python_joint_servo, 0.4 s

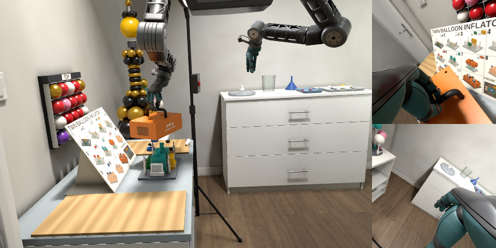R joints 5 43 -47 134 0 -83 61, 370 -139 395, 0 0 -100, 100 -1 0, 96, tips 15 -12 123, 21 106 124, 4 106 125, -13 107 122. L joints -47 6 3 125 -9 -113 155, 73 334 262, -1 0 -100, 91 -41 -1, 8, tips 16 -36 124, 24 -59 125, 7 -59 125, -10 -42 56. Torso joints 646. Base. Camera -1239 100 476, 97 7 -22, 6 -100 -6
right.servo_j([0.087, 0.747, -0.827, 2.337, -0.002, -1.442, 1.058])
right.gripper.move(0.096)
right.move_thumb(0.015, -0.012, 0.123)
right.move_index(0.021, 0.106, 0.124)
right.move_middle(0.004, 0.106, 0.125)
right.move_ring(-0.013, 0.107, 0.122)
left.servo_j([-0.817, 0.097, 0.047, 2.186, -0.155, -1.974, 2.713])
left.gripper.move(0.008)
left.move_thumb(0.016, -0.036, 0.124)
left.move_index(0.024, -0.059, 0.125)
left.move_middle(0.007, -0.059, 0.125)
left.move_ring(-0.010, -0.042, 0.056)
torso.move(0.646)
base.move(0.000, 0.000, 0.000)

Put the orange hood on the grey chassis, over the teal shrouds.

right.servo_j([0.088, 0.747, -0.826, 2.339, 0.000, -1.445, 1.057])
left.servo_j([-1.047, -0.021, 0.156, 2.255, 0.006, -1.855, 2.945])
left.gripper.move(0.000)
left.move_thumb(0.017, -0.054, 0.117)
left.move_index(0.022, -0.050, 0.122)
left.move_middle(0.006, -0.050, 0.121)
left.move_ring(-0.010, -0.041, 0.056)
torso.move(0.644)
